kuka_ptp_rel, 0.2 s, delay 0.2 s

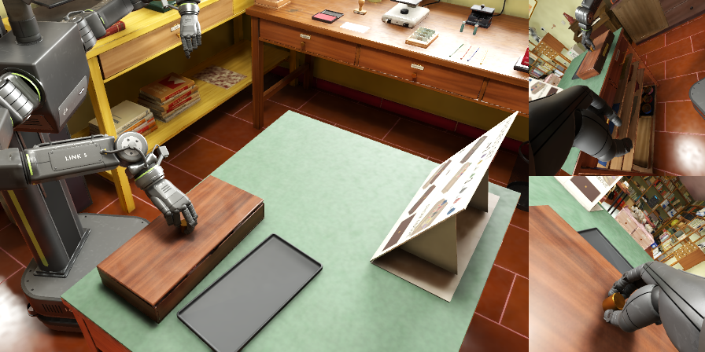R joints 120 74 -124 111 51 -67 76, 541 -416 896, 11 -10 -99, 85 -50 15, 15, tips 12 30 104, 20 58 105, 5 57 105, -9 36 47, -18 35 43. L joints 107 76 -88 113 126 -76 -42, 413 251 988, 1 -1 -100, -18 98 -1, 11, tips 13 -23 104, 13 -56 105, 6 -36 62, -8 -34 55, -18 -33 50. Torso joints 593. Base. Camera 787 -1100 1630, -7 76 -64, 100 9 0

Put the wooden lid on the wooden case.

R: PTP_REL {A1 -0.31, A2 -0.28, A3 0.02, A4 -0.79, A5 0.79, A6 0.40, A7 -0.51}
R: GRIP(0.8)
R: SET_thumb({thumb_x 1.4, thumb_y -0.1, thumb_z 1.4})
R: SET_index({index_x -0.6, index_y -1.2, index_z 0.3})
L: PTP_REL {A1 -0.03, A2 -0.13, A3 -0.03, A4 -0.13, A5 -0.02, A6 0.01, A7 -0.01}
L: GRIP(11.2)
